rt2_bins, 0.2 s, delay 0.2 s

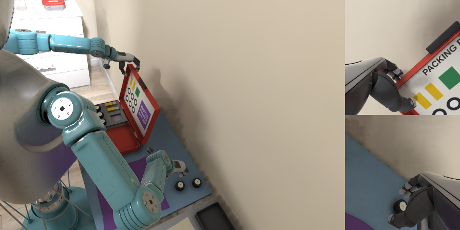R 243 -531 72, 1 1 -100, 66 -75 -1, 54, tips 15 12 124, 21 81 126, 4 81 125. L 602 -125 265, 23 -21 -95, -71 64 -31, 50, tips 15 -14 124, 21 -79 125, 4 -80 125. Base. Camera -271 -560 986, 68 13 -72, 34 -93 16

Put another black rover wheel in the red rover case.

0 127 121 125 128 128 128 110 128 128 128 128 128 128 128 128 128 128 128 128 128 128 128 120 128 128 128 128 128 128 128 128 128 128 128 128
